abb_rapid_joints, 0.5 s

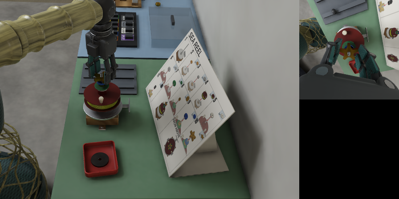R joints 135 20 71 104 -49 -80 1, 593 87 181, -1 0 -100, 96 -29 -1, 49. Torso joints 416. Camera 926 -758 881, -15 73 -67, 97 25 6
MoveAbsJ [134.9,19.6,71.1,104.1,-48.9,-80.4,0.6], vmax, fine, tool0;
g_MoveTo 49.5;
Set_torso [415.8];

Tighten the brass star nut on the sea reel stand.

MoveAbsJ [145.4,14.7,57.7,103.6,-38.4,-72.4,54.2], vmax, fine, tool0;
g_MoveTo 39.6;
